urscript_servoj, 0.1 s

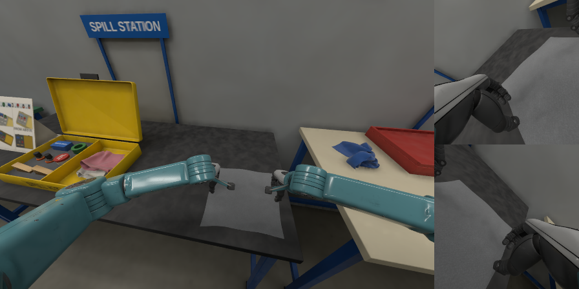R joints 80 41 -89 111 37 -74 77, 528 -148 52, -1 0 -100, 100 1 -1, 39, tips 15 20 125, 21 74 126, 4 74 126. L joints 64 28 -71 108 27 -88 70, 523 91 51, 0 0 -100, -100 -1 0, 39, tips 15 -20 124, 21 -74 125, 4 -74 125. Torso joints 281. Base. Camera 164 15 530, 79 14 -60, 17 -99 0
servoj([1.3941, 0.7124, -1.5501, 1.9328, 0.6494, -1.2895, 1.3365]) # right
rq_move(151) # right
set_thumb([0.015, 0.020, 0.125]) # right
set_index([0.021, 0.074, 0.126]) # right
set_middle([0.004, 0.074, 0.126]) # right
servoj([1.1223, 0.4930, -1.2326, 1.8824, 0.4681, -1.5349, 1.2251]) # left
rq_move(152) # left
set_thumb([0.015, -0.020, 0.124]) # left
set_index([0.021, -0.074, 0.125]) # left
set_middle([0.004, -0.074, 0.125]) # left
set_torso([0.281])
set_base([0.000, 0.000, 0.0000])

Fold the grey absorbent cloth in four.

servoj([1.3569, 0.7034, -1.5688, 1.8978, 0.6027, -1.2487, 1.3487]) # right
servoj([1.0923, 0.4870, -1.2515, 1.8467, 0.4302, -1.4947, 1.2367]) # left
rq_move(151) # left
